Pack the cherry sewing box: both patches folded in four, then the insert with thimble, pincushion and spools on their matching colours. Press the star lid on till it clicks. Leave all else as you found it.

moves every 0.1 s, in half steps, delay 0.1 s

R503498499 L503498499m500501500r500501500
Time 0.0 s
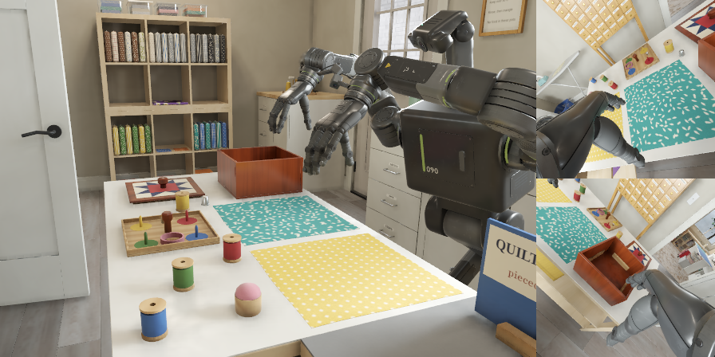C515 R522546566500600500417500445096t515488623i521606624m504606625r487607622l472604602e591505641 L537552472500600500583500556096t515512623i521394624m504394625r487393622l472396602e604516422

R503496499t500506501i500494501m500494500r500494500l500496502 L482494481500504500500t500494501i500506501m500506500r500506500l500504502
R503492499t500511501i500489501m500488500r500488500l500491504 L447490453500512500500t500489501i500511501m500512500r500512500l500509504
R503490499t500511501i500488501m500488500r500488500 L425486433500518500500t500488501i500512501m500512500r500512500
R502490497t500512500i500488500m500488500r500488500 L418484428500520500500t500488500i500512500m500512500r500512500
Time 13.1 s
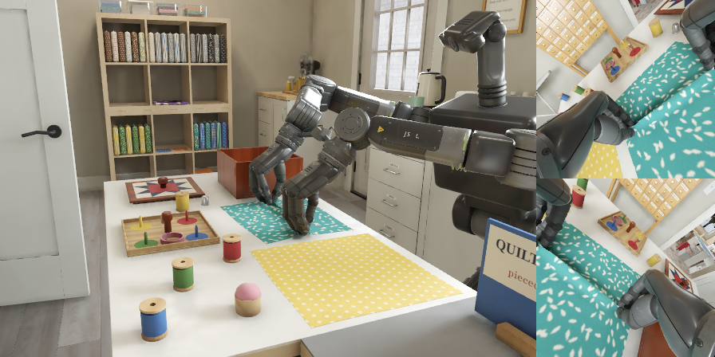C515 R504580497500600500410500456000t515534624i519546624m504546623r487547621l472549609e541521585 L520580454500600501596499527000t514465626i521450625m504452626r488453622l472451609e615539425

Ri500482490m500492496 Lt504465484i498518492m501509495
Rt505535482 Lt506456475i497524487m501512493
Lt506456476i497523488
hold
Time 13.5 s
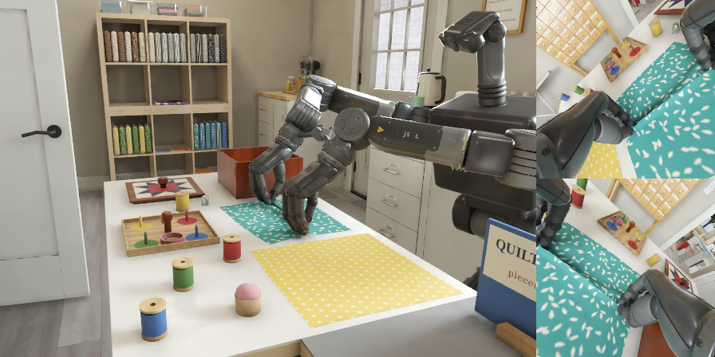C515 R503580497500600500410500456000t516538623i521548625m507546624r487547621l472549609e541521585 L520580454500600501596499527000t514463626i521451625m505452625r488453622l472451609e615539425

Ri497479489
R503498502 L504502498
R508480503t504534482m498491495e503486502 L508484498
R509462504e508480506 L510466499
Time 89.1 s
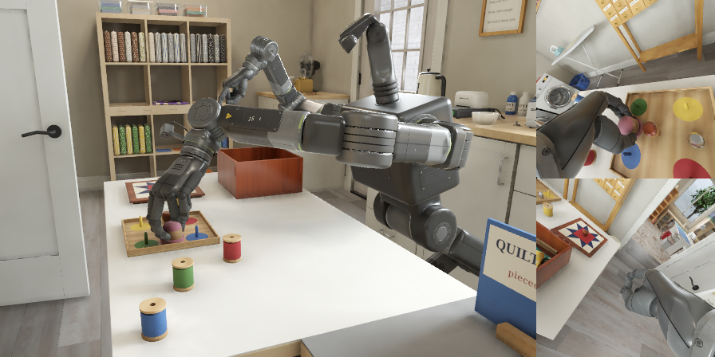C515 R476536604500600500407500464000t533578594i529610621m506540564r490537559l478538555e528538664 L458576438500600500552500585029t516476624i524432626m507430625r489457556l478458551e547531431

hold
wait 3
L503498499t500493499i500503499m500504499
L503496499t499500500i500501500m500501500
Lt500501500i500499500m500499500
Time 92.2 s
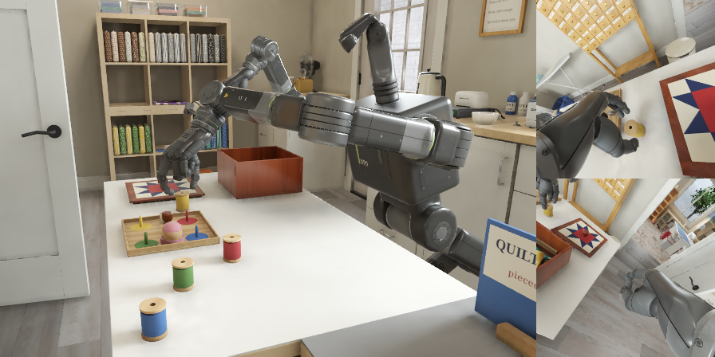C515 R477536604500600500407500464000t533578594i529610621m506540564r490537559l478538555e528538664 L453573488500600500573500569043t515483625i523424626m507425626r490459566l478461560e532528453

Lt500489500i500512500m500512500
L504498498t500495500i500506500m500506500
Lt500500499i500501499m500501499
Lt500492498i500504499m499503498r500500498l501499499
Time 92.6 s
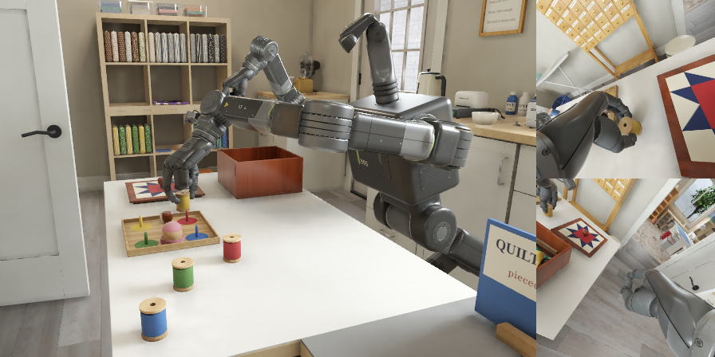C515 R476536604500600500407500464000t533578595i529610621m506540564r490537559l478538555e528538664 L454575488500600500573500569028t515476625i524433626m507433626r490459566l478461560e532529452

Lt501483496i499507498m499506497r500500497l501500497
Lt502479495i499510498m499509497l501500497
Lt502481495i499510497r500500497l501500497
Lt502481495i498512497m500510497r500500497l501499497
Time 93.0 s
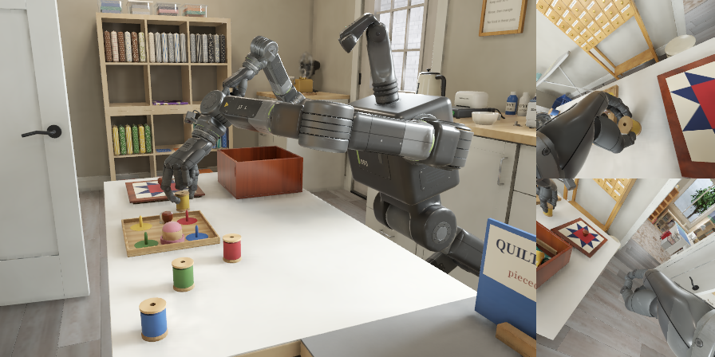C515 R476536604500600500407500464000t533578594i529610621m506540564r490537559l478538555e528538664 L454575488500600500573500569025t515474624i524433626m506434625r490459564l479461557e532529452

L501494498
L496478488t502481494r500500497l500500498
L488460471l500500498
L474458445
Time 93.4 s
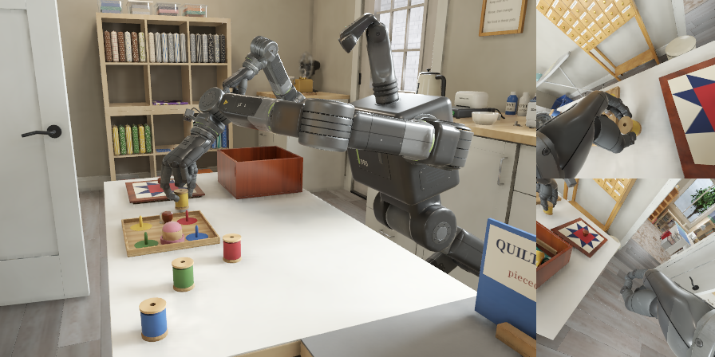C515 R476536604500600500407500464000t533578594i529610621m506540564r490537559l478538555e528538664 L453572487500600500573500569025t515474624i524434626m506435625r490460560l479460554e532528452

L464466421t501480494r500499497l500499498
L457472409e502492497
L458476407
L459480410499500502500
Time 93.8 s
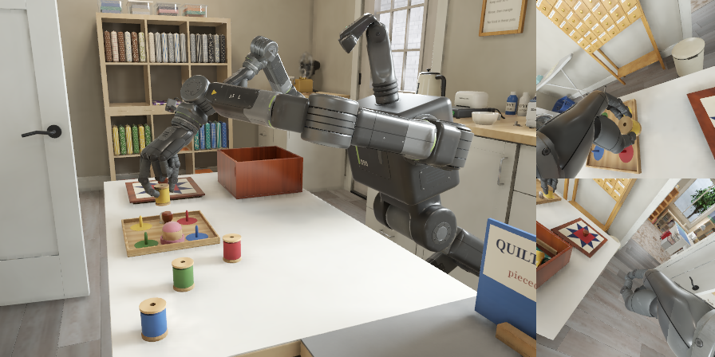C515 R476536604500600500407500464000t533578594i529610621m506540564r490537559l478538555e528538664 L445566470501600501573499569024t515474624i524434626m506434625r490459557l478459552e534526451

L464486421r500499499l500499499
L477498451
L494510484
hold
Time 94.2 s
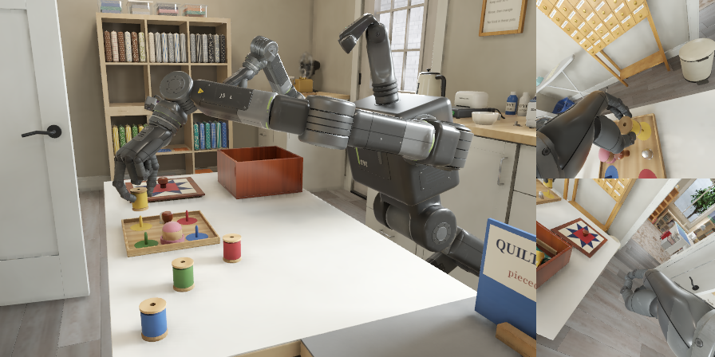C515 R476536604500600500407500464000t533578594i529610621m506540564r490537559l478538555e528538664 L438565457501600500573499569024t515474624i524434626m506434625r490458556l478458551e532527452

hold
hold
L503506499502500501500
L502514501505500503500
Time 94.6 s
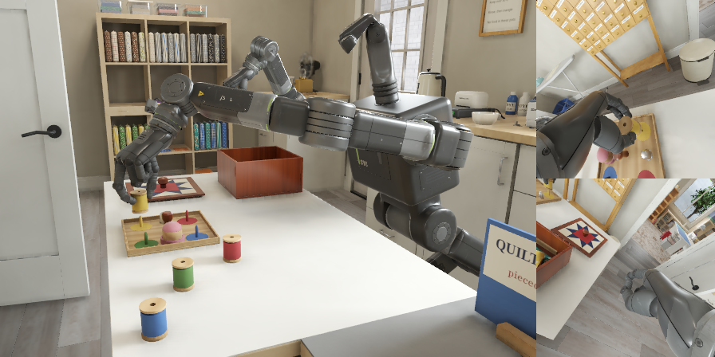C515 R477536604500600500407500464000t533578594i529610621m506540564r490537559l478538555e528538664 L438565457500600500573500569024t515474624i524434626m506434625r490458556l478458551e533528452

L503524499
L503528499
L503532499
L503530499
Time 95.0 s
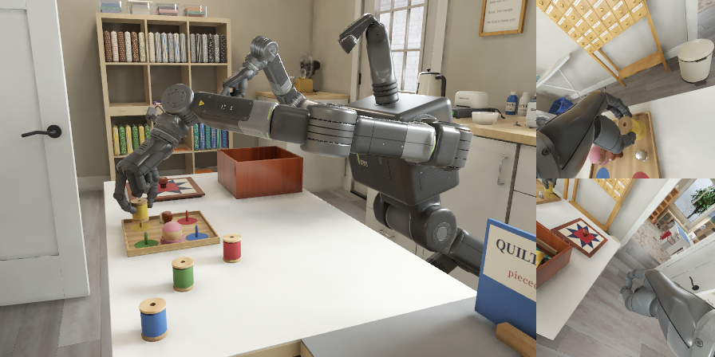C515 R476536604500600500407500464000t533578594i529610621m506540564r490537559l478538555e528538664 L438572457499600502573499569024t515474624i524434626m506434625r490458556l478458551e533531450

L503518499
L503504499
hold
hold
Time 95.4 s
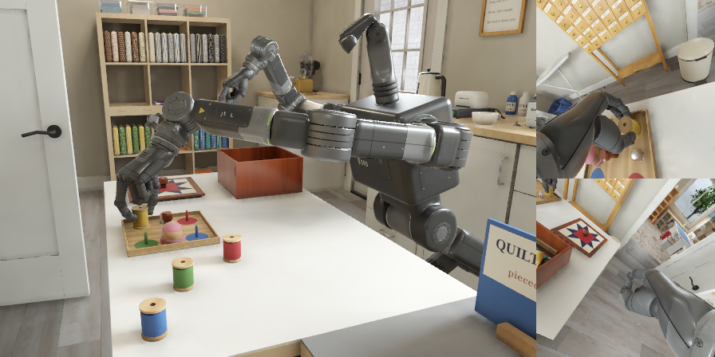C515 R477536604500600500407500464000t533578594i529610621m506540564r490537559l478538555e528538664 L438574457499600502573500569024t515474624i524434626m506435625r490458556l478458551e533532449

Lt500485496i499509497m500507498r500499500
L503500499t500495499i500503499m500502499
Lt500501500i500499500m500499500r500501500
L503496499t500501500i500498500r500501500
L503486499t500501500i499498500m500498500
L507474497t500502500i499498500m500498500e503482502
L524458485t500505500i500494500m500494500r500500501l500501501
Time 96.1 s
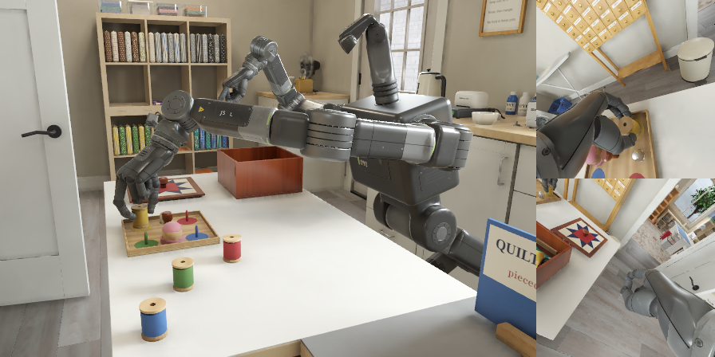C515 R476536604500600500407500464000t533578594i529610621m506540564r490537559l478538555e528538664 L438573457499600502573499569029t515476624i524432626m506432625r490458556l478458551e533532450

L544450469t500510500i500489500m500489500r500502503
L566464455500500500500t500508500r500501506l501502505
L581484443l501501504
L588496436498500499500m501498500r500500503e570496417
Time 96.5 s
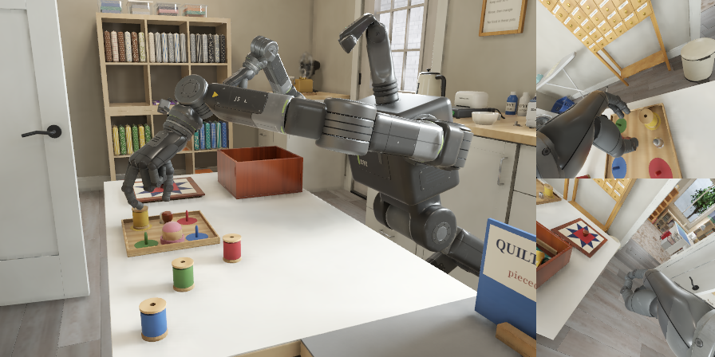C515 R477535604500600500407500464000t533578595i529610621m506540564r490537559l478538555e528538664 L448565450499600502573500569049t515485624i524421626m506422625r490460561l479460554e540527440

L590496437r500500502l500500504e574494425
L590498440r500500502
L590498440r500500502l500501502
L590498437499500497500r500500502l500500501
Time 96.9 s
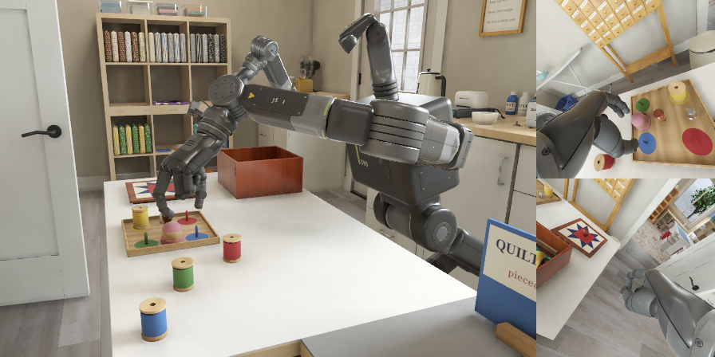C515 R477535604500600500407500464000t533578594i529610621m506540564r490537559l478538555e528538664 L467565438499600501573501569050t515486624i524420626m507421625r490460564l478461558e556527423

L587498438
L583502440
L576506447e578508466
L548512467498500499500
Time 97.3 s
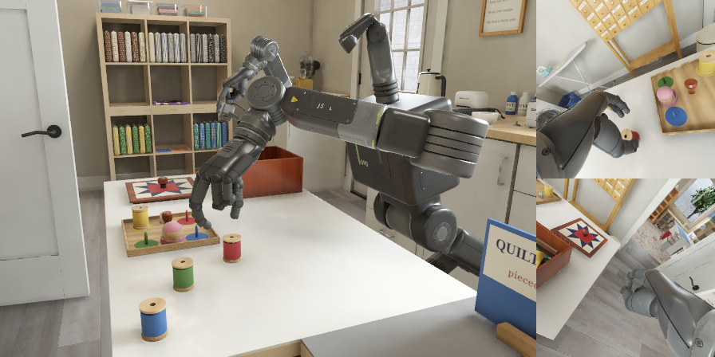C515 R477536604500600500407500464000t533578595i529610621m506540564r490537559l478538555e528538664 L485565425499600500573500569050t515486624i524420626m507421625r490460565l478461559e574530412

L518514488r500500501
L503510499
hold
L502498501
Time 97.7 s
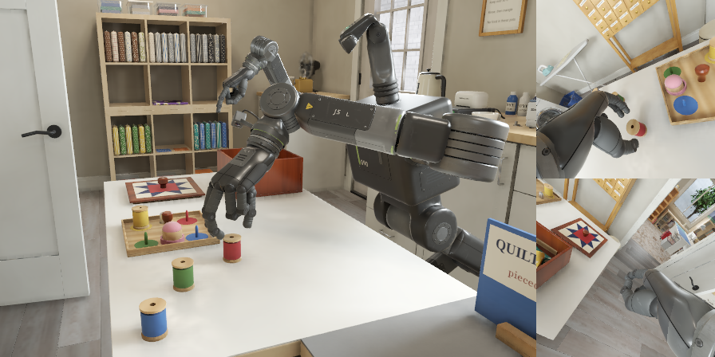C515 R476536604500600500407500464000t533578594i529610621m506540564r490537559l478538555e528538664 L489568422500600499573501569050t515486624i523420626m507421625r490460566l478461559e581531410

hold
hold
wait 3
L500498500
hold
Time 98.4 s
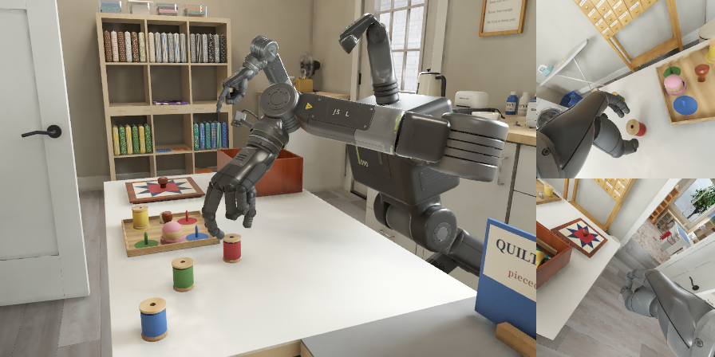C515 R476535604500600500407500464000t533578594i529610621m506540564r490537559l478538555e528538664 L489568422500600499573501569050t515486624i523420626m507421625r490460566l478461559e580531410

hold
hold
L501526498t500494500i500506500m500506500
L501548498503500499500t500489500i500511500m500511500
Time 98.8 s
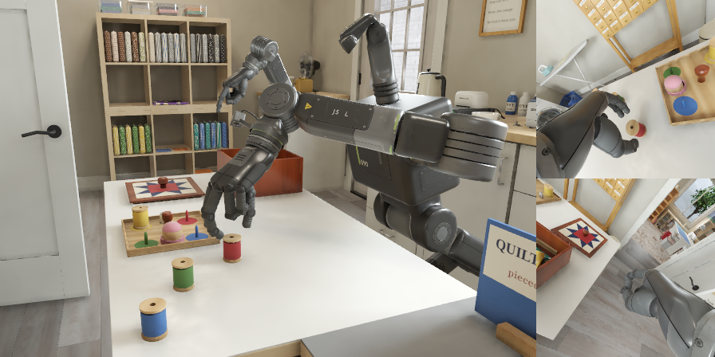C515 R477535604500600500407500464000t533578594i529610621m506540564r490537559l478538555e528538664 L488568422500600499573501569050t515486624i523421626m507421625r490460566l478461559e580531410

L501538498t500488500i500513500m500512500
L501512498t500489500i500506500m500507500
Lt500497500i500506500m500505500
Lt500498499i500503499m500502499r500500499
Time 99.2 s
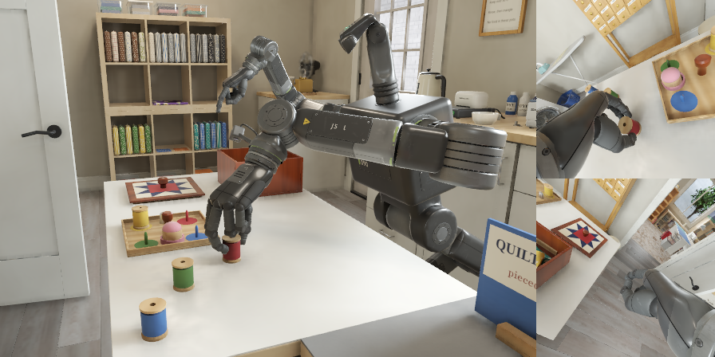C515 R476535604500600500407500464000t533578594i529610621m506540564r490537559l478538555e528538664 L488575422500600501573499569028t515475625i524432626m507432626r490460566l478461559e580534409

Lt501490497i499507498m499506497r500500497l501500498
Lt502481494i499508497m499508496
Lt502480494r500500497l501500497
Lt501484496i499508498m500508498r500500497
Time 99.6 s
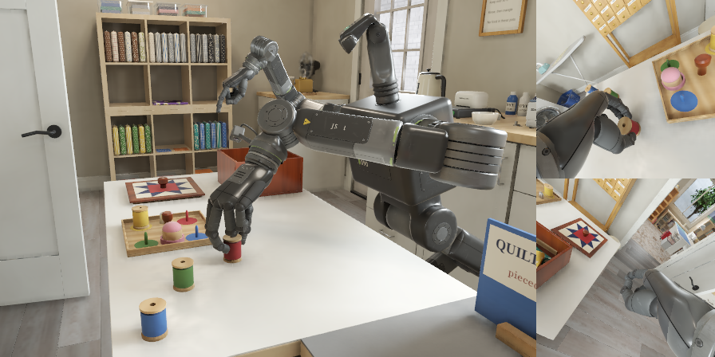C515 R476536604500600500407500464000t533578594i529610621m506540564r490537559l478538555e528538664 L488575422500600501573499569025t516474624i524435625m506433625r491460564l479461557e580534409

L503492499t500488497i499507498m500508498l500500498
L501482503i499507499r500500497l500500498
L492460516l500499498
L478444536r499500497l500499498
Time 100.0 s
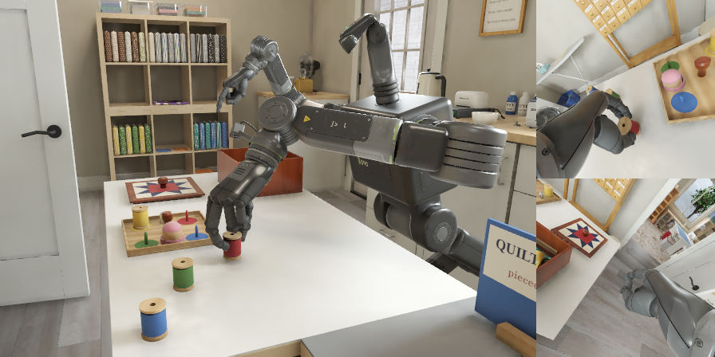C515 R477535604500600500407500464000t533578594i529610621m506540564r490537559l478538555e528538664 L487571423500600501573499569025t515474624i524435626m506433625r491460560l479460554e579532410

L462454564e442468529
L449474584i499506498r500499498l500499498e426472539
L444486595e417478548
L444490595
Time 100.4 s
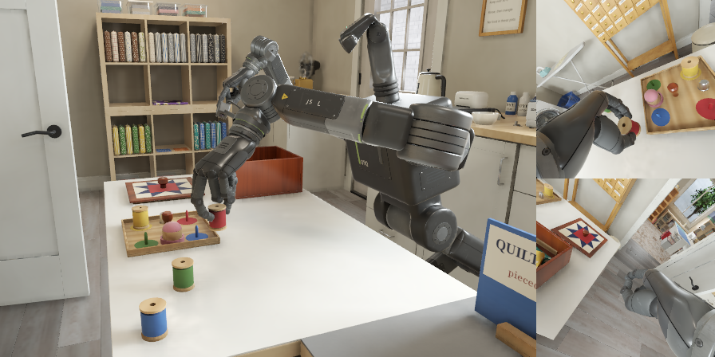C515 R476536604500600500407500464000t533578594i529610621m506540564r490537559l478538555e528538664 L477565439500600501573499569025t515474624i524435625m506433625r490459557l478459552e565527418

L444488595499500502500r499499499l500499499
L442490594
L445492590e430488569
L450496582r500498499e437488569
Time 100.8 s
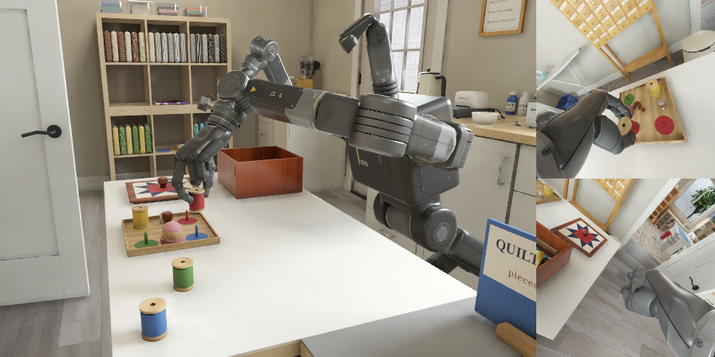C515 R476536604500600500407500464000t533578594i529610621m506540564r490537559l478538555e528538664 L464563459500600500573500569025t515474624i524435625m506433625r490458557l478458551e548524431

L471504550
L492514519
L502510501
hold
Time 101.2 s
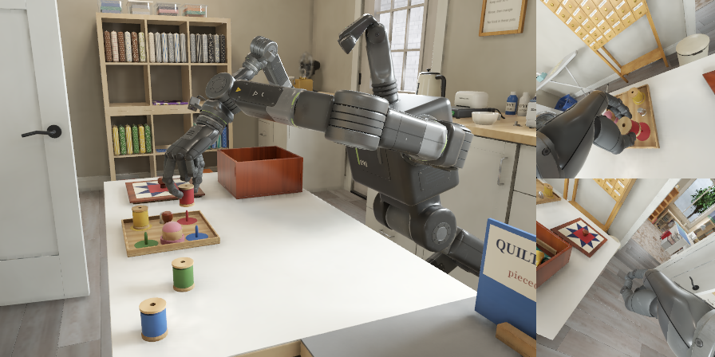C515 R476536604500600500407500464000t533578594i529610621m506540564r490537559l478538555e528538664 L460565466500600500573500569025t515474624i524435625m506434625r490457556l478458551e543524437

hold
hold
L500506500
L500514500499500497500
